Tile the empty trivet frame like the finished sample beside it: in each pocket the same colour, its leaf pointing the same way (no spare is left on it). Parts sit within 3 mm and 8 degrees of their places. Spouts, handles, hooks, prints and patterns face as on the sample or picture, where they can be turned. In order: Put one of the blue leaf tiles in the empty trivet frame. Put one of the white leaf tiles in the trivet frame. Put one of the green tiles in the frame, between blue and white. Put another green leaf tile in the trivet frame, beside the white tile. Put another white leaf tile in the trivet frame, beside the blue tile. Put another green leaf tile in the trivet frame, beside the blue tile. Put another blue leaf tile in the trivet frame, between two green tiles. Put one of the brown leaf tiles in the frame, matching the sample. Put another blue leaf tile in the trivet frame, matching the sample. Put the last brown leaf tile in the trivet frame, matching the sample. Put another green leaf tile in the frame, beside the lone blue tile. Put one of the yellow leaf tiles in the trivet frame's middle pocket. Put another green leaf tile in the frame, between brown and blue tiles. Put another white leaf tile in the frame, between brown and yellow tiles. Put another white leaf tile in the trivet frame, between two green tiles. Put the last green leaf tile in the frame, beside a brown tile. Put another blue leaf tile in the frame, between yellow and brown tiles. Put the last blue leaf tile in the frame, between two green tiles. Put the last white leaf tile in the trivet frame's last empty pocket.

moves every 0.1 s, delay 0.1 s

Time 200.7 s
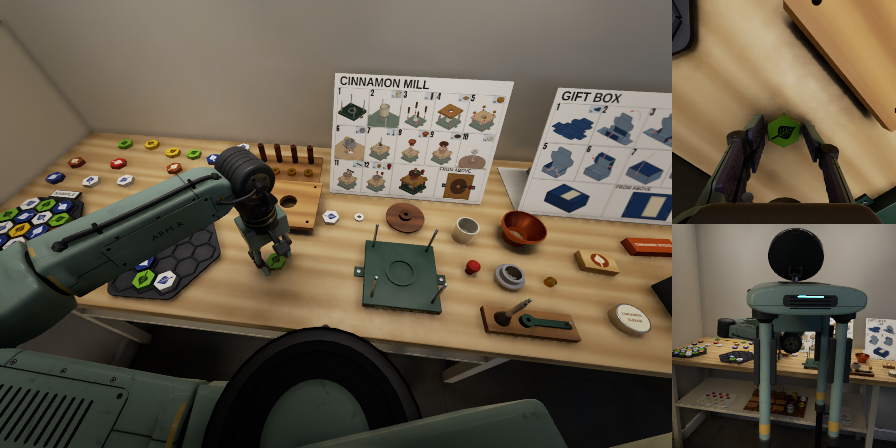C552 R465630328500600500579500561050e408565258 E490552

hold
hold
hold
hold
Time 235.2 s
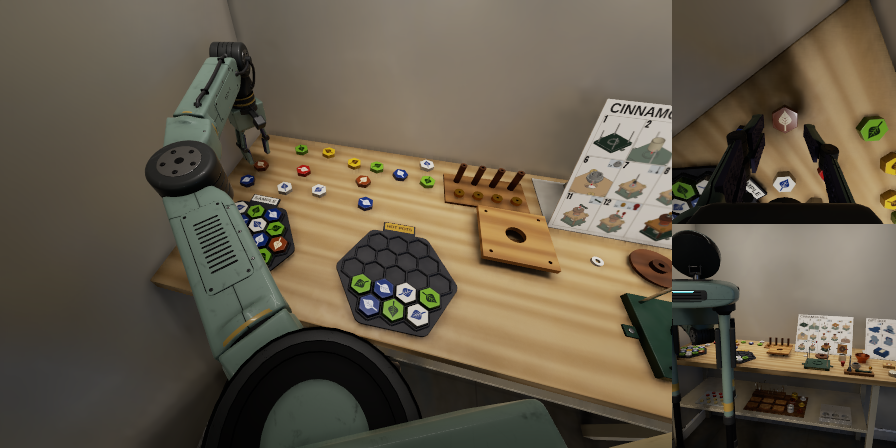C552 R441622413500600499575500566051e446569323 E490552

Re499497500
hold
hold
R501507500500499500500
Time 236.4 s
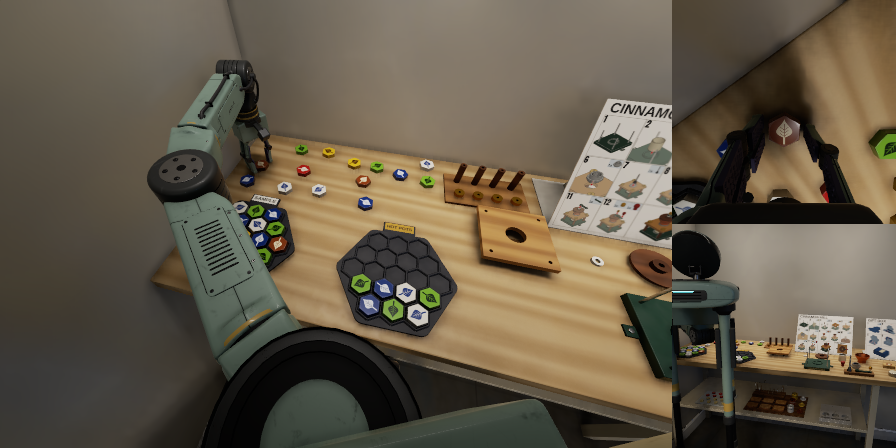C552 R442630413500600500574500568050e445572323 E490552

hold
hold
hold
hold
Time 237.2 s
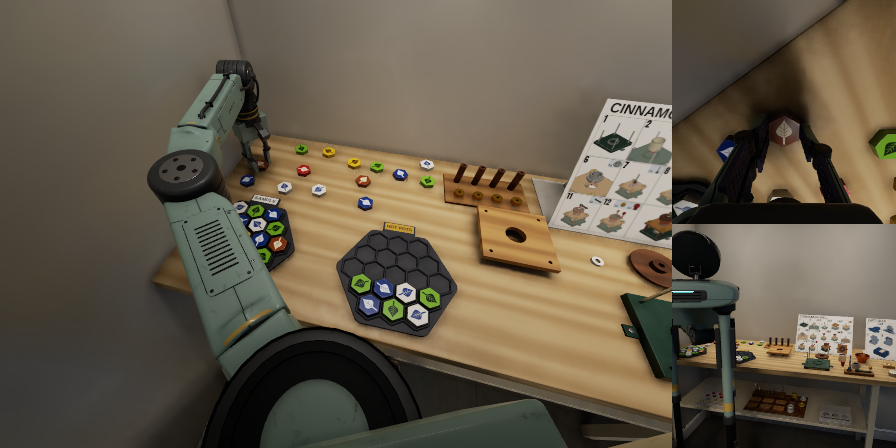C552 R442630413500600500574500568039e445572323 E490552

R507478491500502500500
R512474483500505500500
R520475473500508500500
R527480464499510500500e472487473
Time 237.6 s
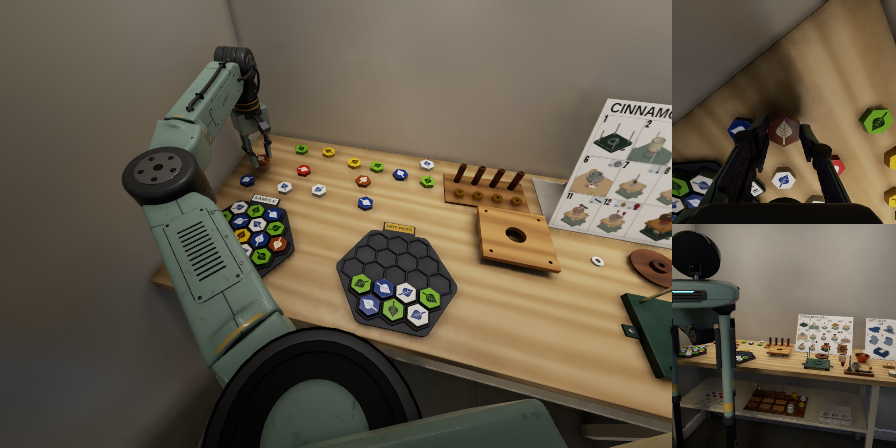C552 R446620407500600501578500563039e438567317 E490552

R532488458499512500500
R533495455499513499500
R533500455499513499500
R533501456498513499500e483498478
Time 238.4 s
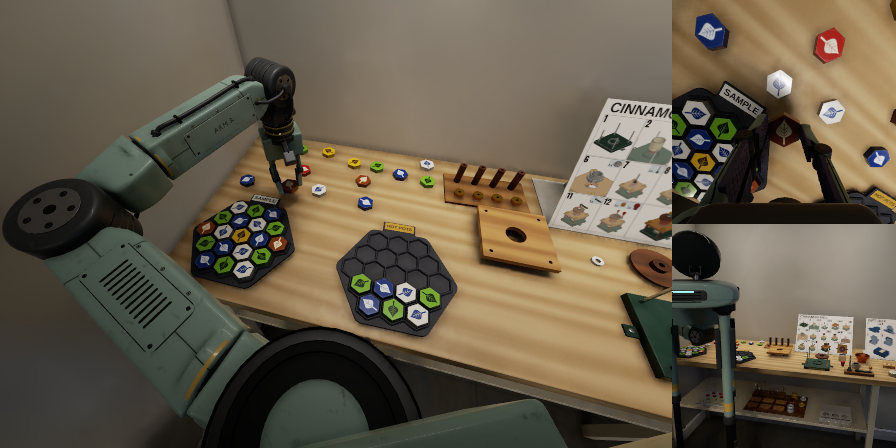C552 R473616371500600501595500531039e421565297 E490552

R534500456499513500500e494498490
R534500455499513499500e495497491
R534501456499513499500
R534501456499513499500
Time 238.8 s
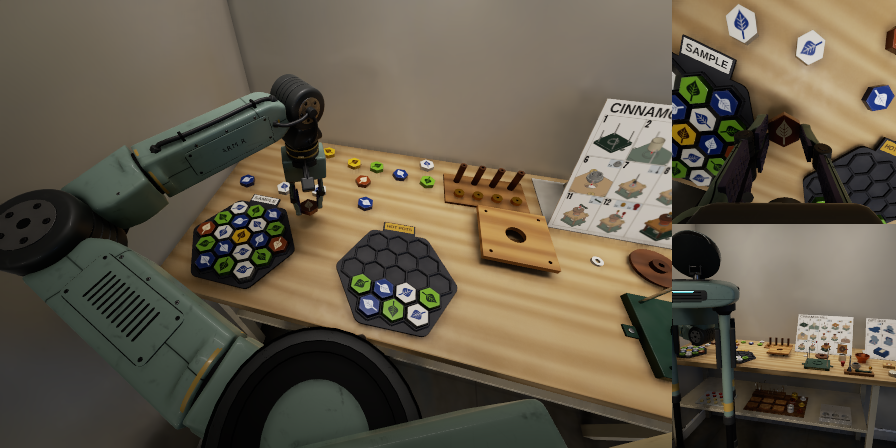C552 R487616353500600501599500514039e419564294 E490552

R535501455499514500500
R533500456499513500500e503497504
R534502456499513499500e505498507
R532505458499513499500e506498509
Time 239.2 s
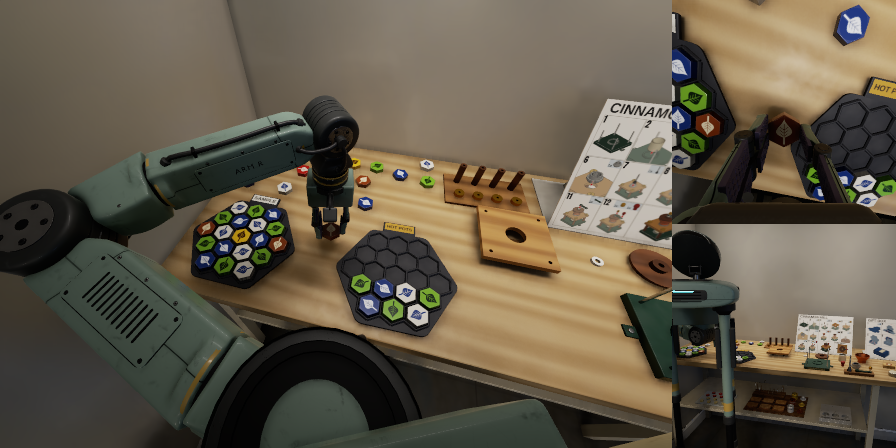C552 R500617335499600501600501495039e420564295 E490552

R528508465499512499500e507503512
R521510473499510500500e507504512
R513510483499507500500e505506509
R507509492499505499500e502505504
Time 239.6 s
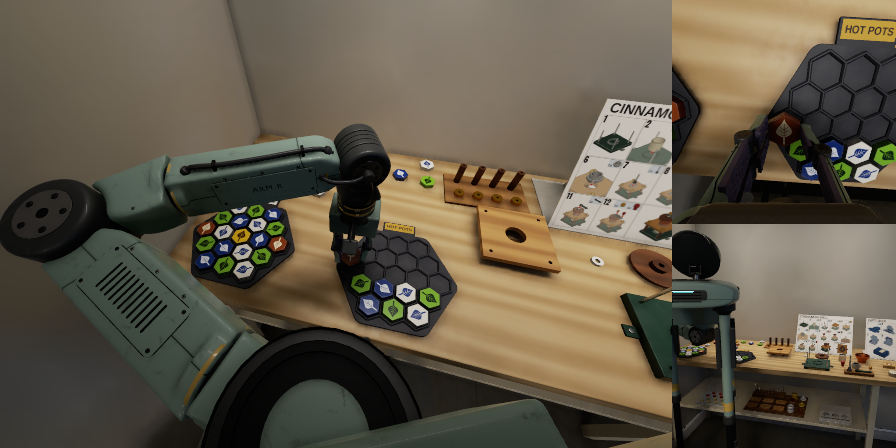C552 R509620323499600500598501481039e423565299 E490552

R503505498
R501502499500501500500
hold
hold
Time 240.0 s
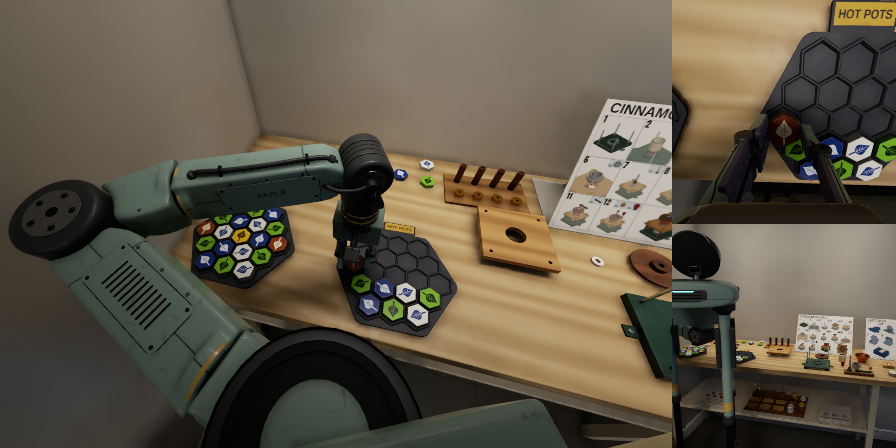C552 R510622322500600500598500479039e423565299 E490552

R499504501
R499509501
R499512500
R500511500
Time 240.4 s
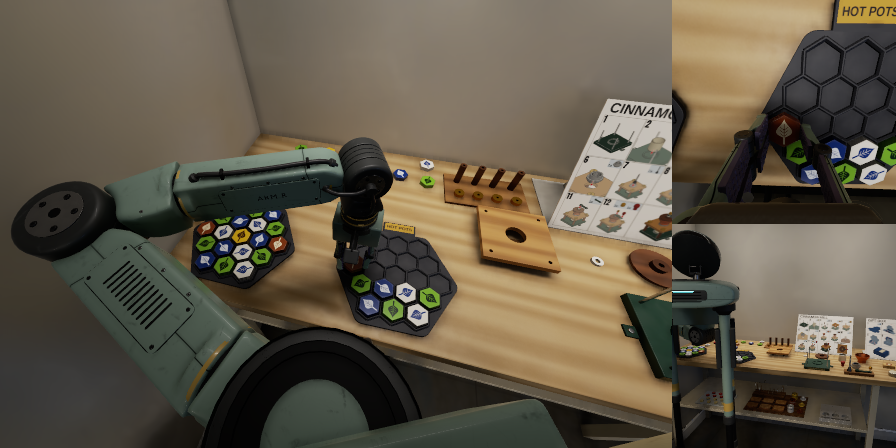C552 R510625323500600500598500479039e423567299 E490552

R500508500
R500505500
hold
R500501500500500500511
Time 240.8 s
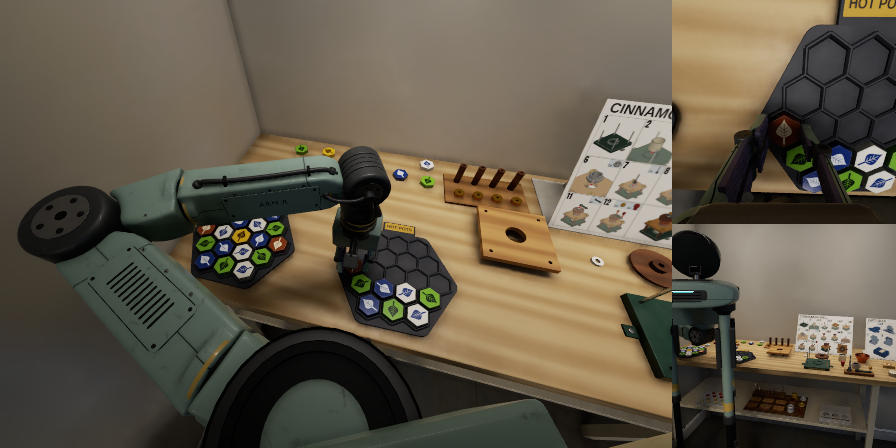C552 R510627323500600500598500479039e422568300 E490552

hold
hold
hold
R500499501
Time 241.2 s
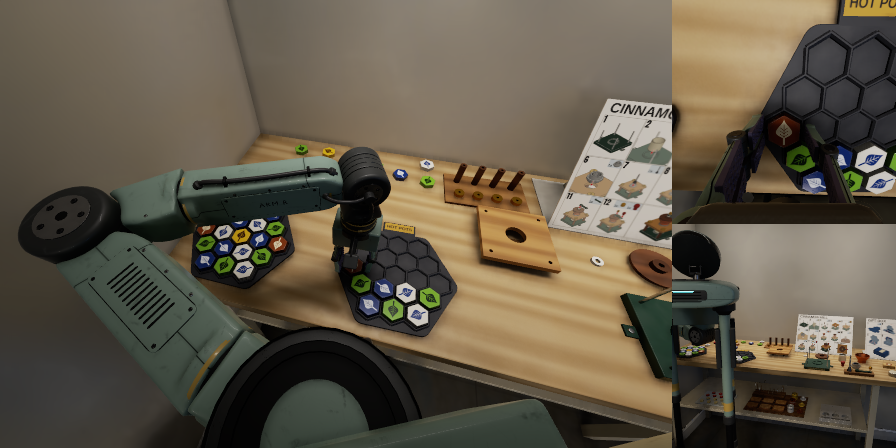C552 R510627323500600500598500479050e422569299 E490552

R498494502
R495487504
R488482511500499500500
R481481519500498500500
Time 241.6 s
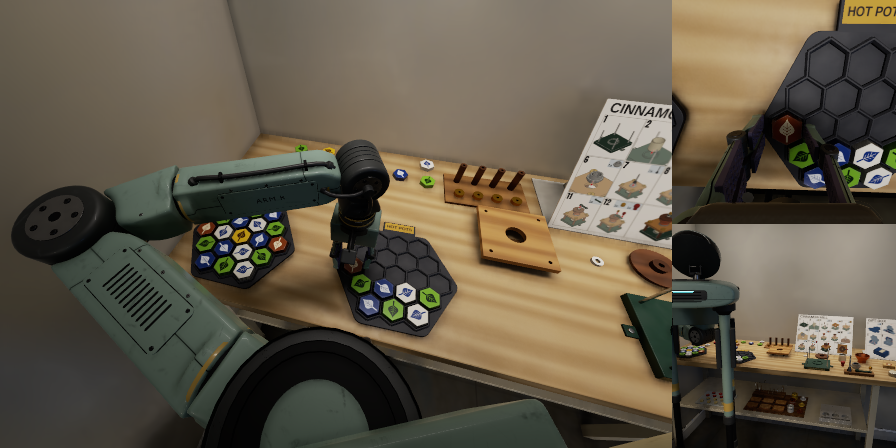C552 R508623325500600500598500479050e421567298 E490552

R471485528500497500500
R464489534500497500500
R461495537500497500500e491502484
R461498539500497500500e494499488
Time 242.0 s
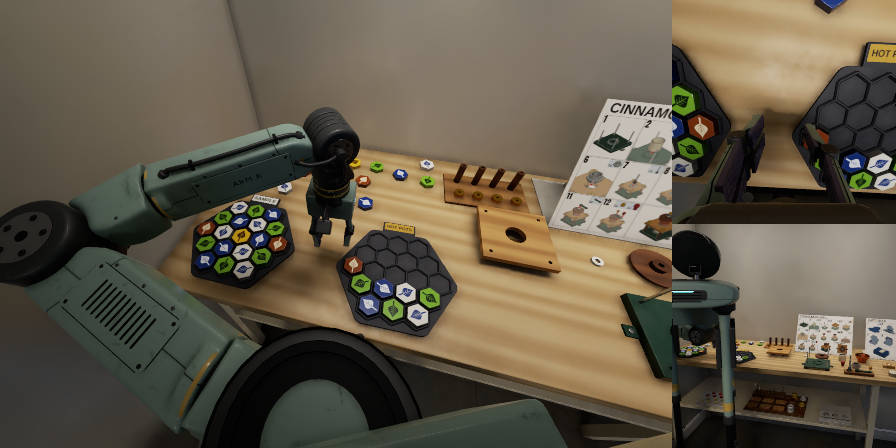C552 R494618338501600500599499483051e417567291 E490552

R461500538500496501500
R460500539501496501500
R461500538501496501500
R460500538501496500500
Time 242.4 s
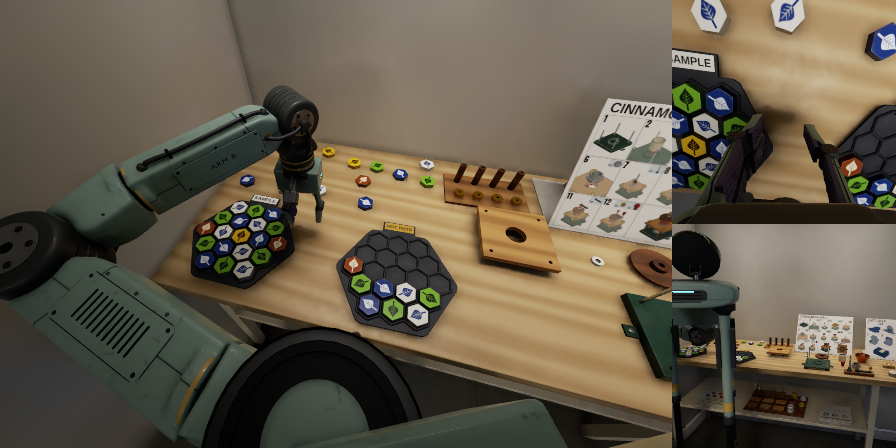C552 R478618354500600499599500488051e416568289 E490552

R461500538501496500500e502500504
R460501538501496501500e504497507
R461500539501496501500e506497511
R460500539501496501500e507499513
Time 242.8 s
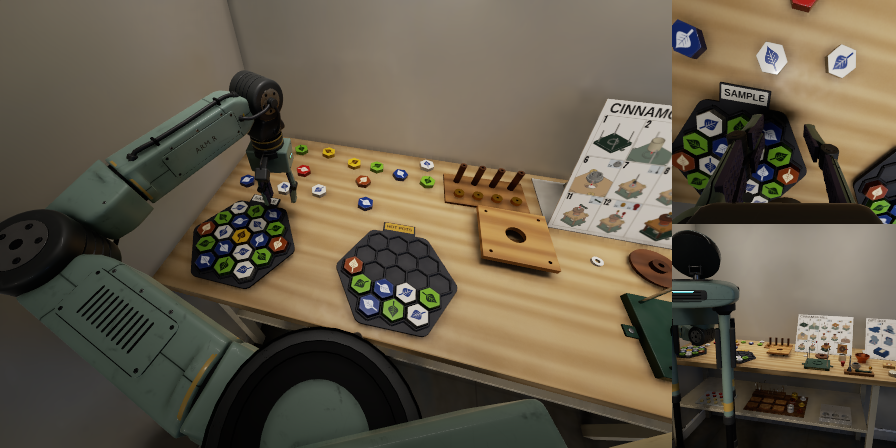C552 R461618369501600499600499494051e417568291 E490552

R461500539501496501500e509499516
R461501538501497501500e511500519
R461502539501497501500e513501521
R463504538501496501500e515500522
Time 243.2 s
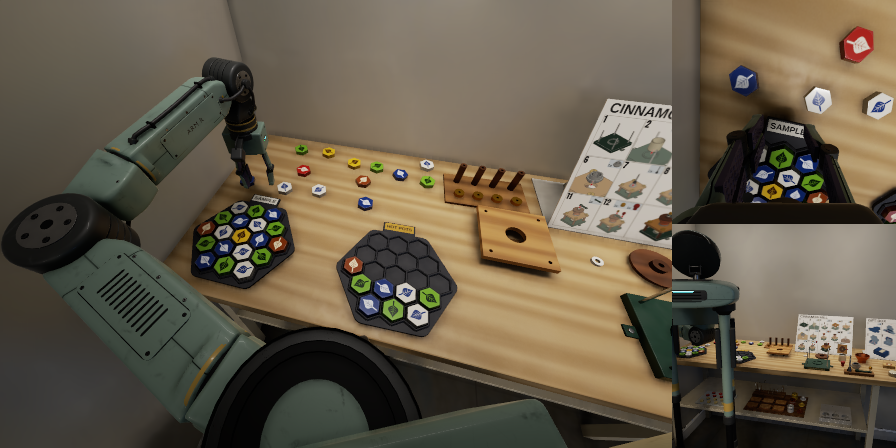C552 R445618385501600499600499499051e422569298 E490552

R469508533501496501500
R477510524501497501500
R486510515
R493508508501499501500
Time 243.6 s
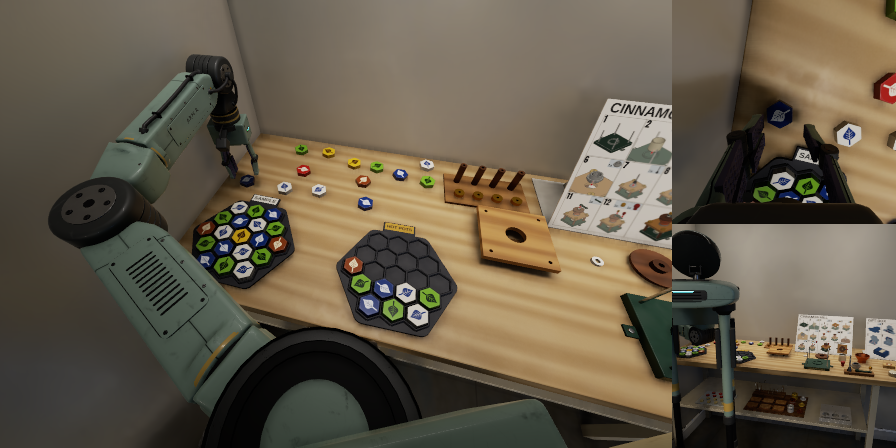C552 R435622395501600499600499503051e427570306 E490552

R498505503
R500502501
hold
hold
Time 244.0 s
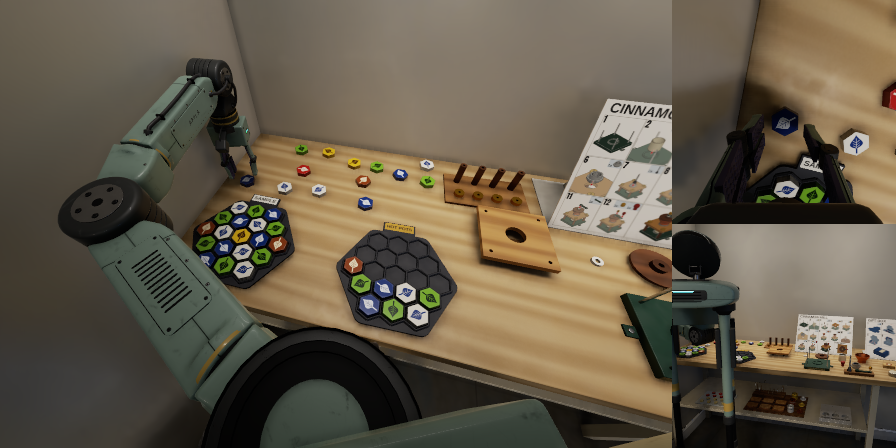C552 R434623396500600500600500504051e427571306 E490552

R501503500500499500500
R501507501
R501509501
R501510500
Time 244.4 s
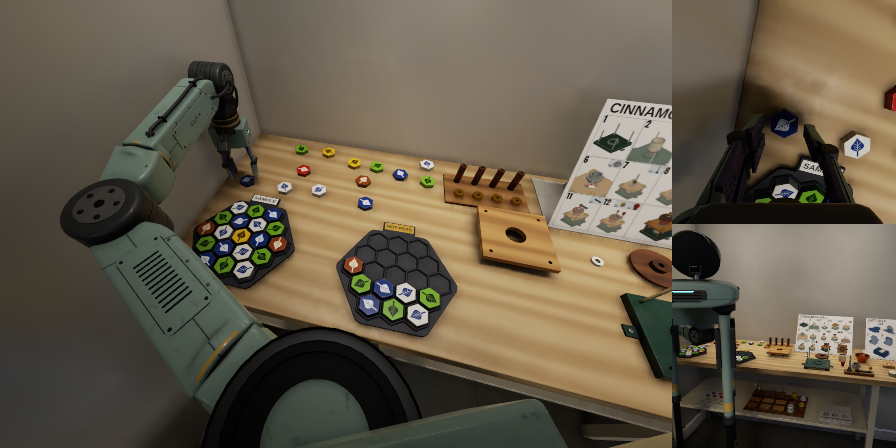C552 R434625396500600500600500505050e427572306 E490552

R500511500
R500511500
R500508500
R500505500
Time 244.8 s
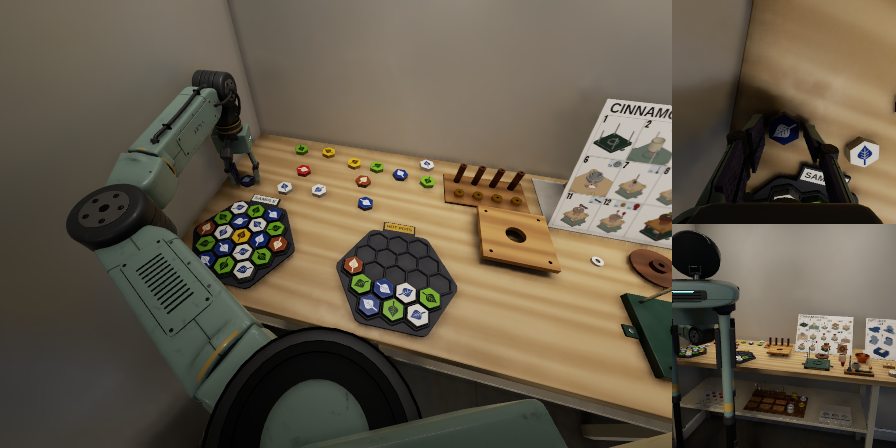C552 R435629396500600500600500505051e427574306 E490552

R500502500
hold
R500500500500500500480
hold
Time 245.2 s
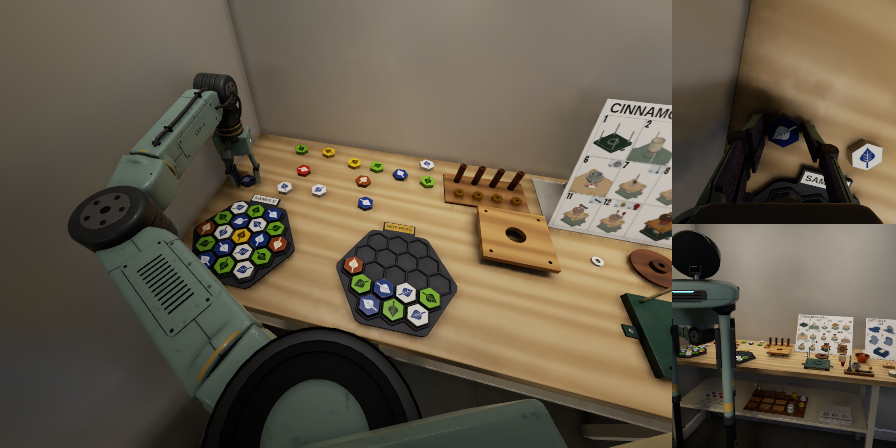C552 R435630396500600500600500505050e427575306 E490552

hold
hold
hold
hold
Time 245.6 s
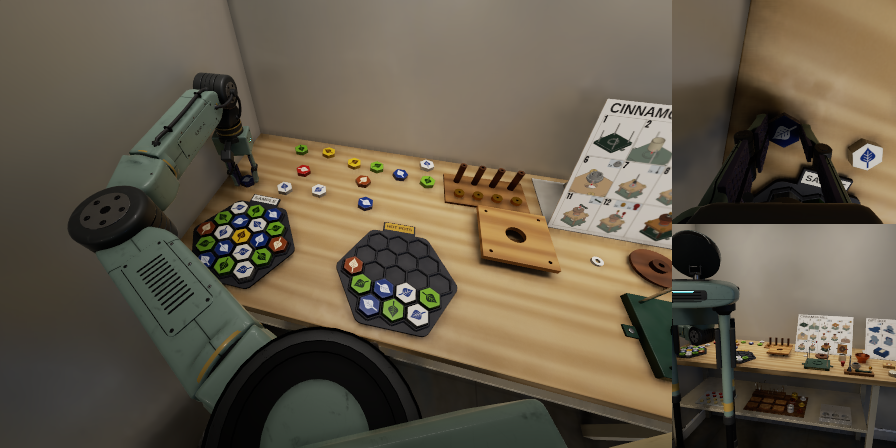C552 R434630396500600500600500505039e427575306 E490552

R501499500
R501493499
R503486498e499489497
R509478493
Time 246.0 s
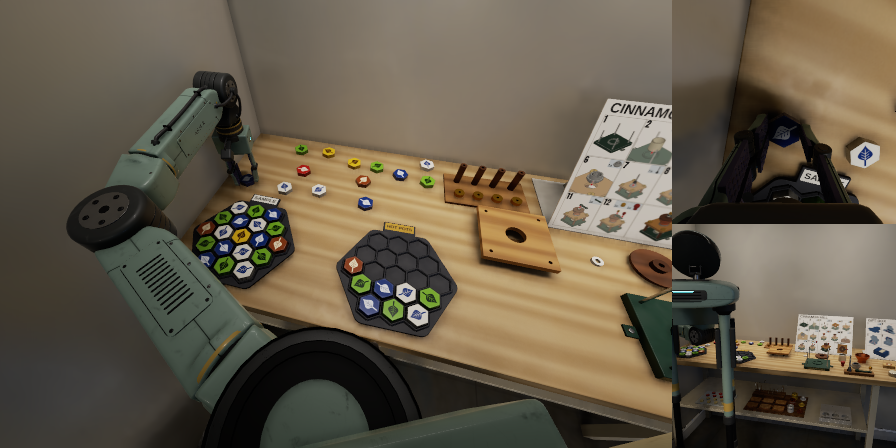C552 R435627395500600500600500504039e427573306 E490552

R517473488500501500500
R529474480500502499500
R538480473500503499500
R544489469499504500500e490494484
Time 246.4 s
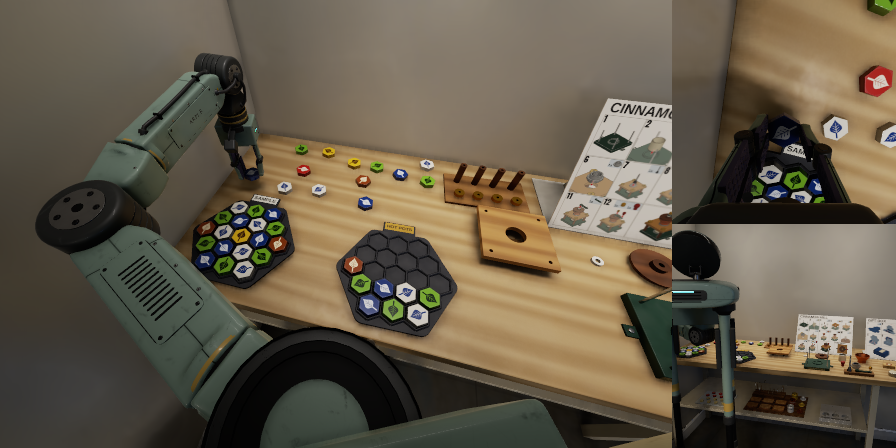C552 R443618390500600501600500503039e425569303 E490552

R546495468499504500500e492495487
R548500467499504499500e494499491
R547501467499503499500e496501494
R548501467499503499500e498501497
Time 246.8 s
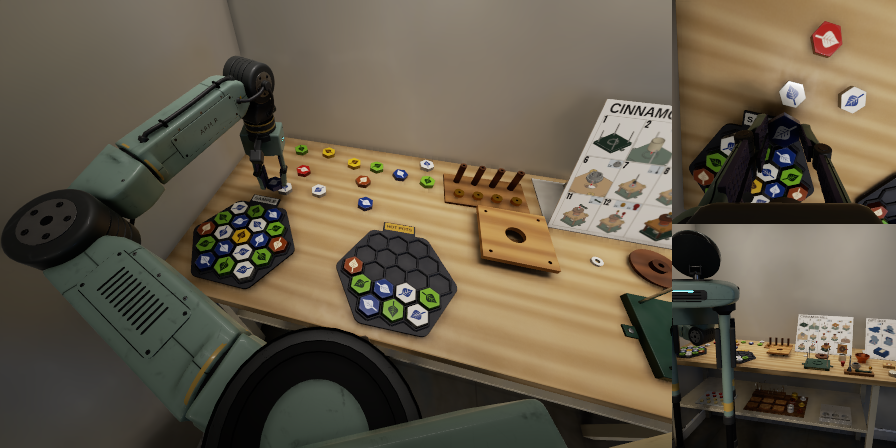C552 R465617375500600501600501497039e421568296 E490552

R547501468499503499500
R547500467499504499500
R547501467499504499500e504499506
R547500467499504500500e506497509
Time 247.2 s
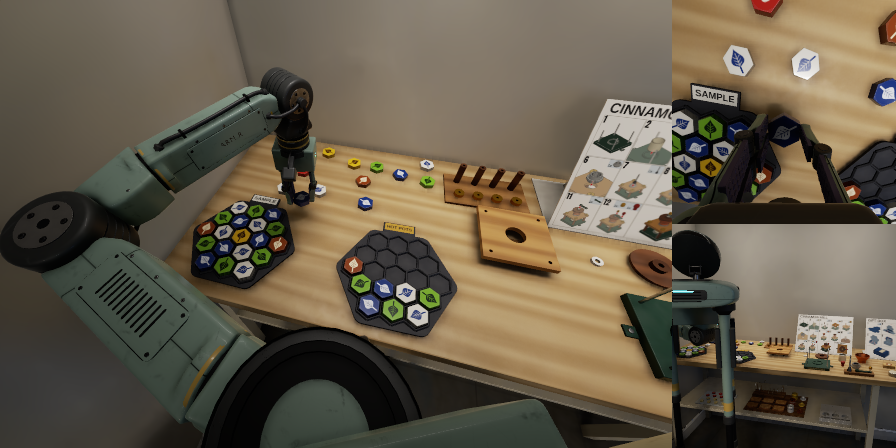C552 R483617361500600501600500492039e421567297 E490552

R547500468499503500500e508496512
R548500468500504499500e510497514
R547501468500504499500e514495517
R548501467499504499500e516495520
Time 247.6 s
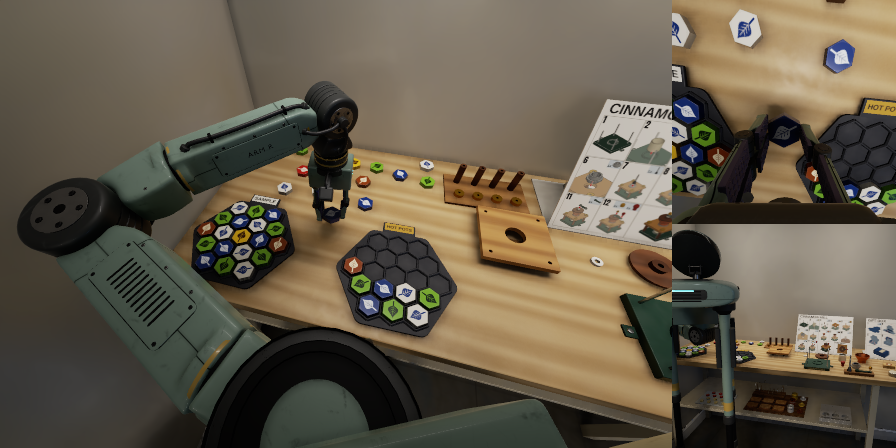C552 R502617348500600501599500487039e425565302 E490552

R547500468499503500500
R546502468499503499500
R544505469500504499500
R538508474500504499500
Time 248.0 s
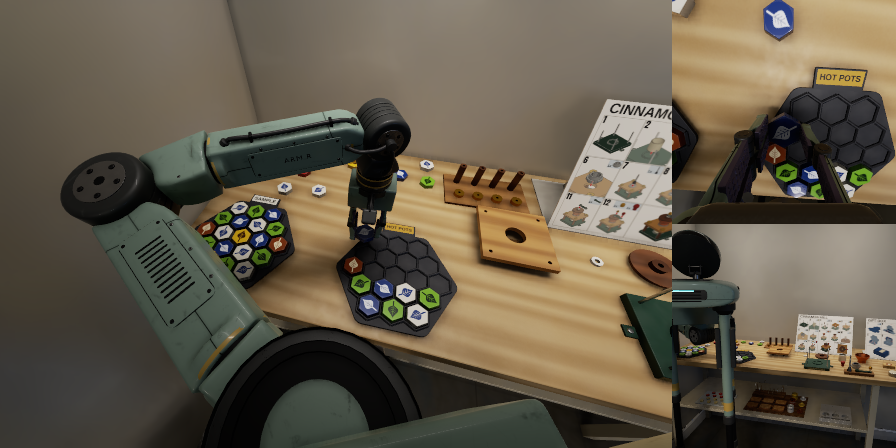C552 R519618336500600500598500483039e431564310 E490552

R528509481
R517510488499502500500
R509509494e507500506
R503505498
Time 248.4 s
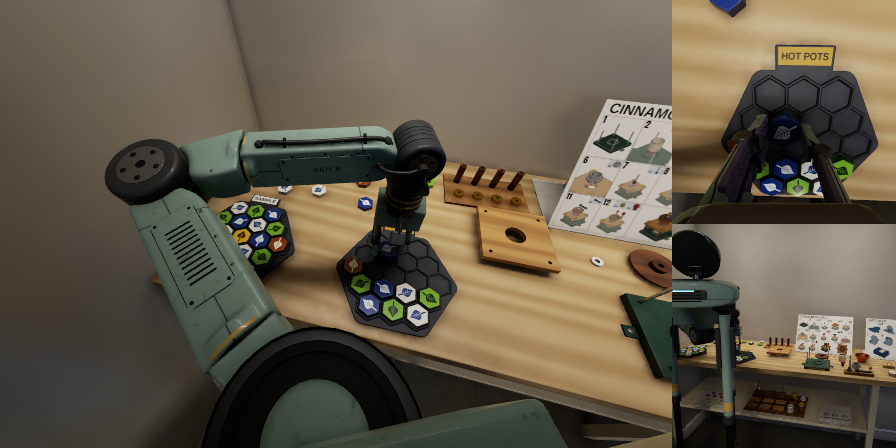C552 R529622329500600500598500479039e440564318 E490552

hold
hold
hold
R500504500
R499509500
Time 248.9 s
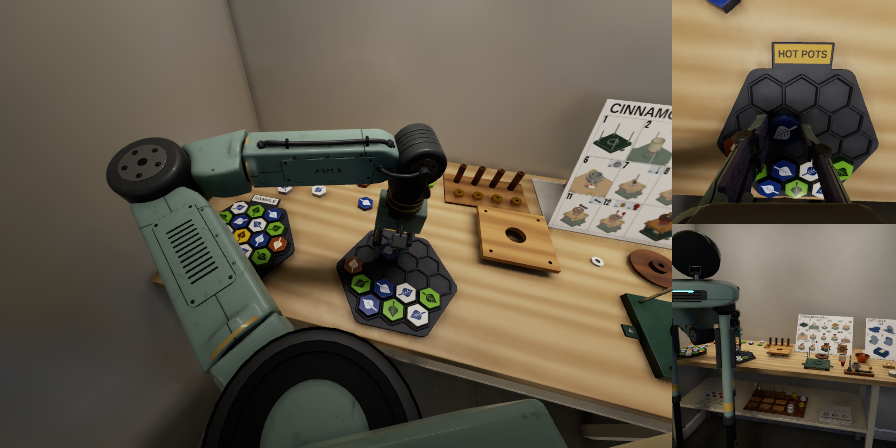C552 R530622329500600500598500479039e440564318 E490552

R499512500
R500511500
R500508499
R500505500
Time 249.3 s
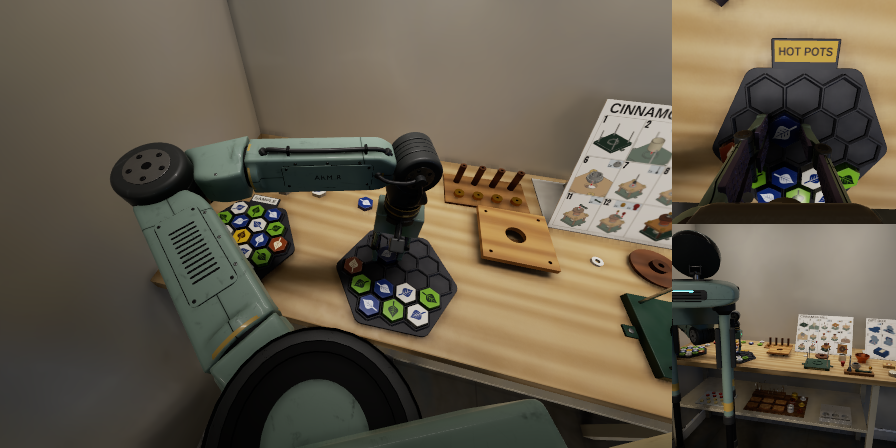C552 R529626329500600500598500479039e440566318 E490552

R500502500
R500500500500500500511
hold
hold
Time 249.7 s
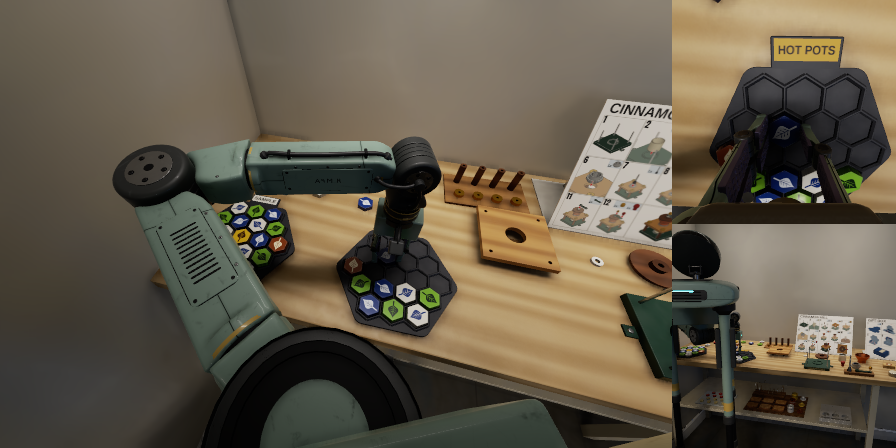C552 R529627329500600500598500479041e440567318 E490552

hold
hold
R500494503
R499488508500501499500
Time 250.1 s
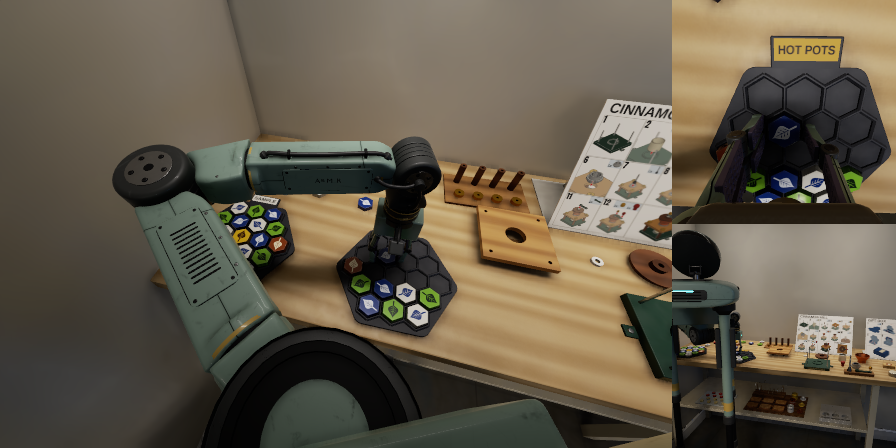C552 R529627329500600500598500479050e440566318 E490552

R497483520500503499500
R495483533500505500500
R494488545500507501500e504494503
R493493555500510500500
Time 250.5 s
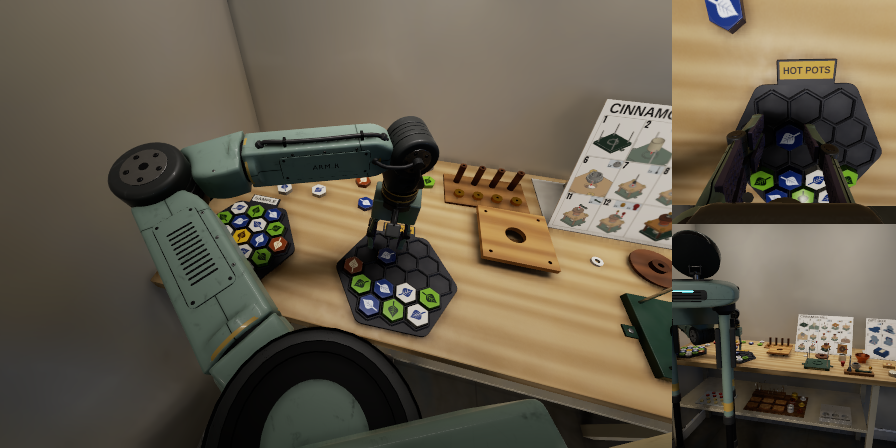C552 R528621339500600500596500474050e440565318 E490552

R492497558501512500500
R492499559501513500500
R492500559501513500500e516503512
R492500560501513500500e519500513
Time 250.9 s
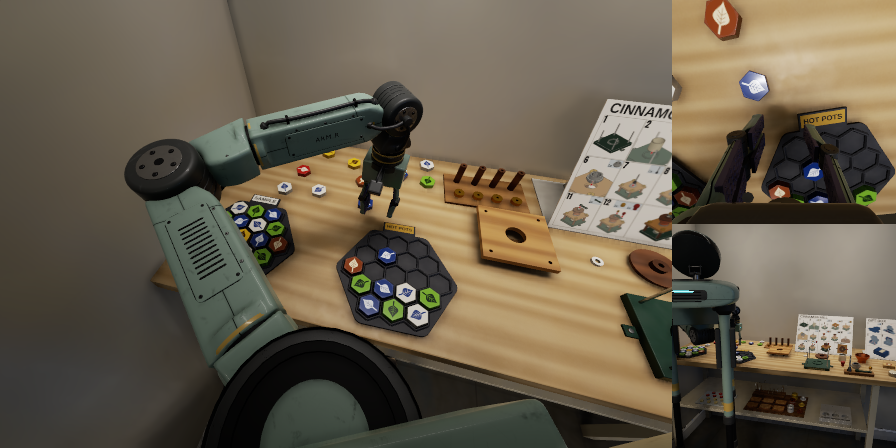C552 R525619363501600499591499458050e445567322 E490552

R491501560501513500500e521502514
R492503558501513501500e524504515
R493506549502511501500e522503513
R495508538502510500500e519503511
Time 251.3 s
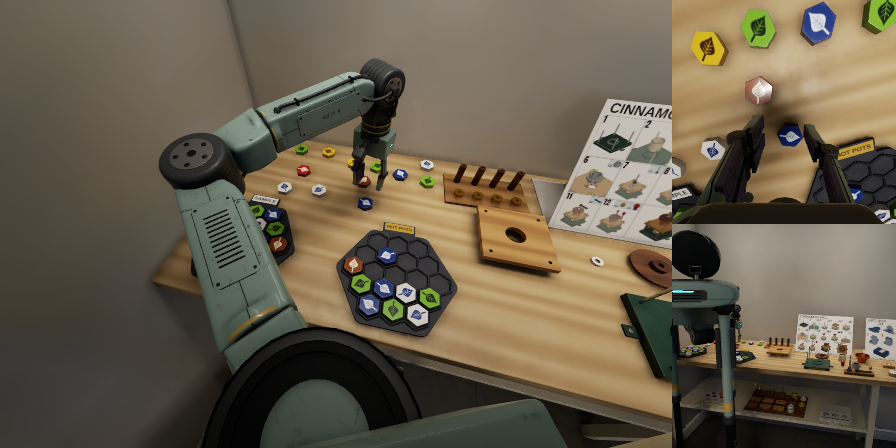C552 R521620386500600499582499442050e455568328 E490552

R497508524501507500500
R498508513501505500500
R500505505
hold
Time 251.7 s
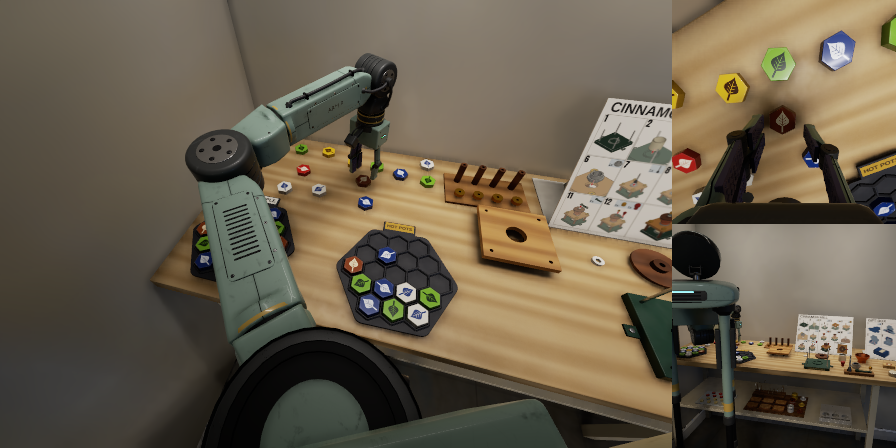C552 R520623395500600499576499435050e458569330 E490552

hold
hold
R500507500
R500514499
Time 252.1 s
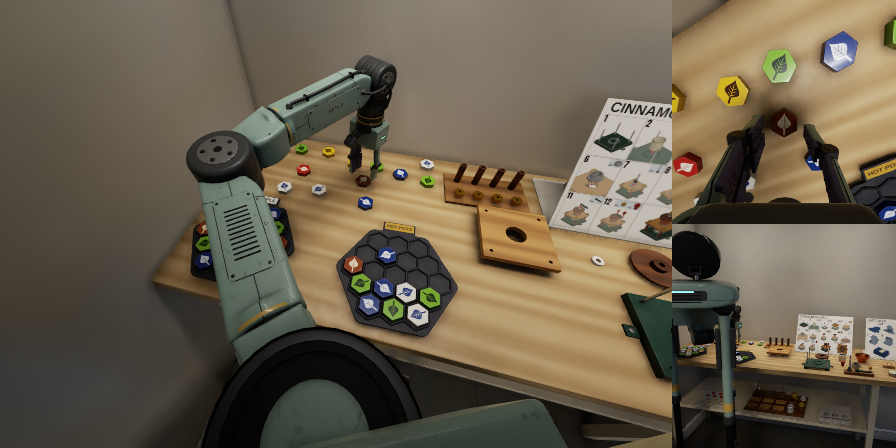C552 R520623395500600500576500435050e458569330 E490552

R500517499
R500513500
R500509500
R500505500500500500480
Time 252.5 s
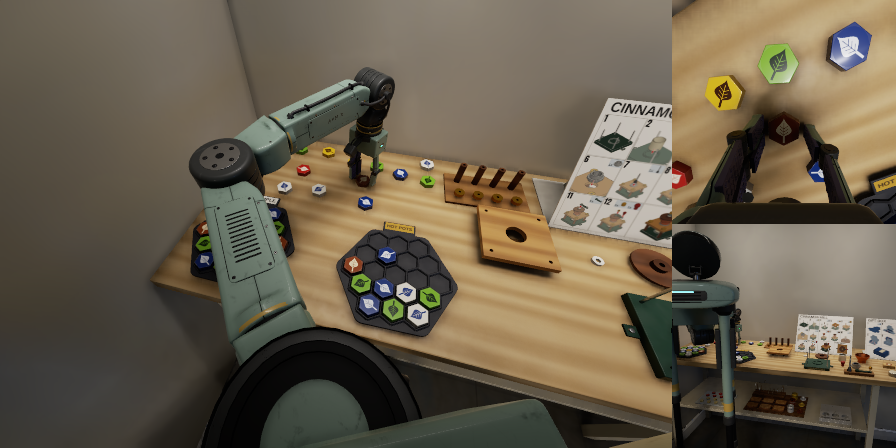C552 R520629395500600500576500435050e457572330 E490552

hold
hold
hold
hold
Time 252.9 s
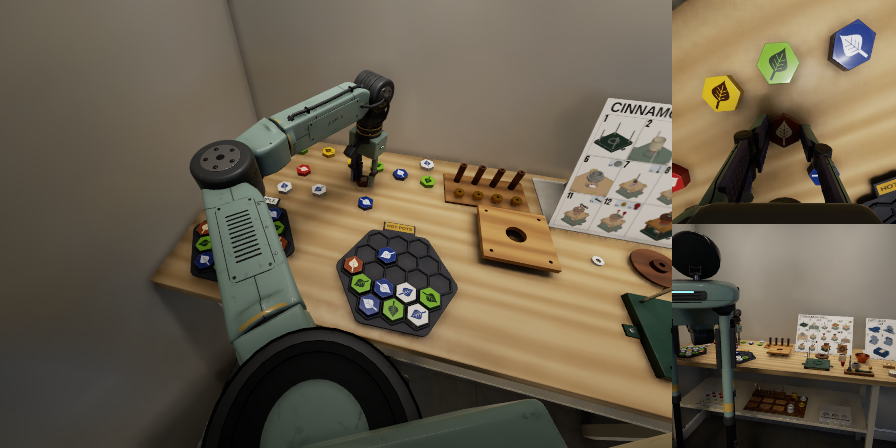C552 R520630395500600500576500435040e457573330 E490552

hold
R500499500
R500494499
R501488497500501500500
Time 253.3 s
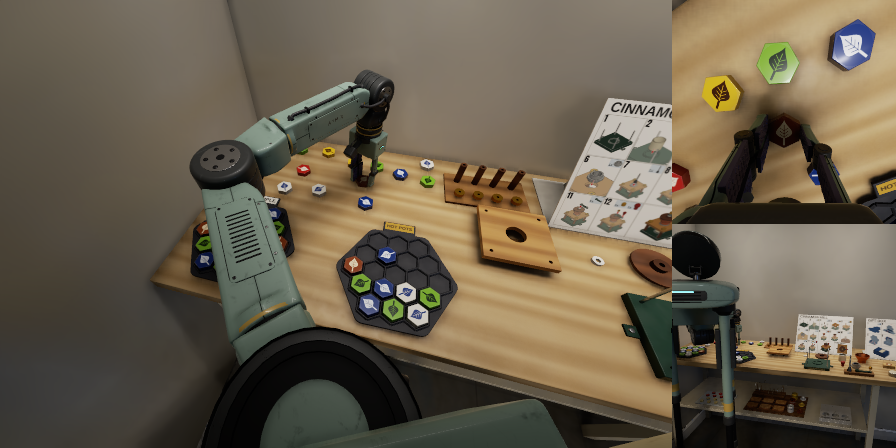C552 R520629395500600500576500435039e457572330 E490552

R504480491500507500500e499487499
R507476484500515500500
R512475473500524500500
R516480464500531500500
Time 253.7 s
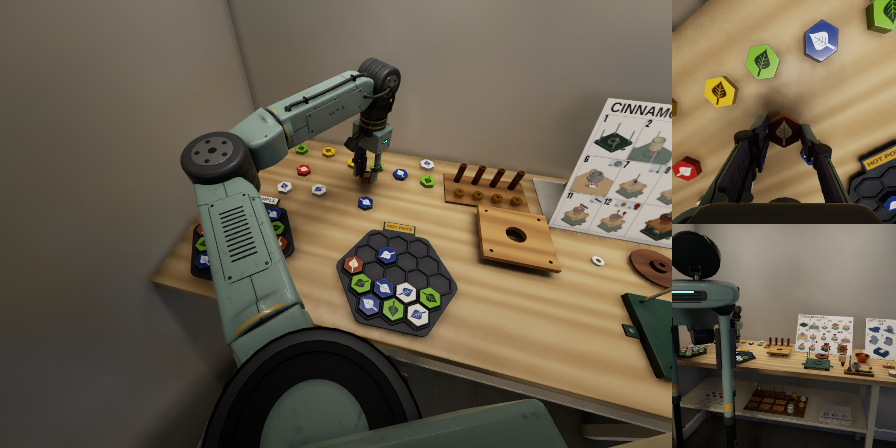C552 R522621391500600501566500425039e456569329 E490552

R518488458499537501500e492494495
R519494456499539501500e493497496
R520498454499540500500e494501497
R519500455499539500500e496503498
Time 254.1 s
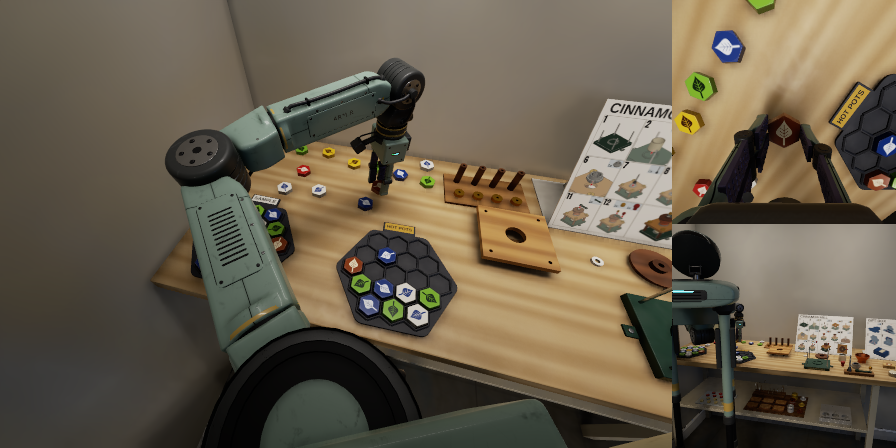C552 R531617371500600501514501401039e452567327 E490552

R520501455499540500500e499505500
R520501454499541500500e503505502
R521500454499541500500e504504503
R520500456499539500500e506503504
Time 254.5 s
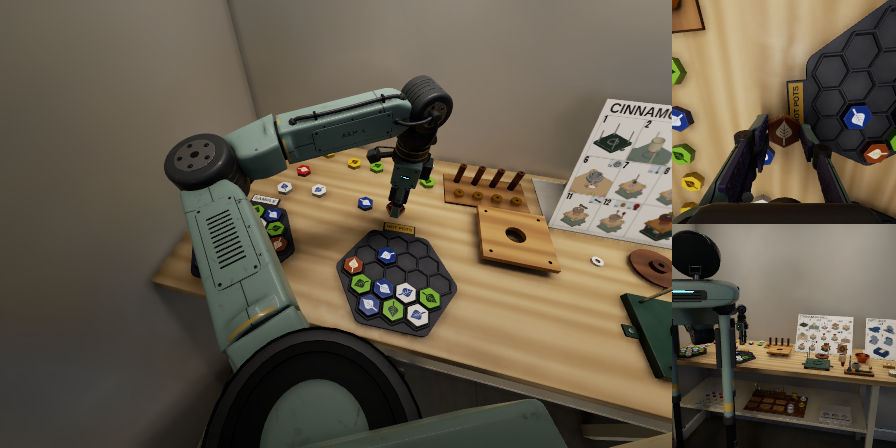C552 R539617353500600501458501409039e453568327 E490552

R520500455499540500500e511504506
R520501455499540500500e513504507
R520500455500540500500e516503508
R520501456500540500500e518504509
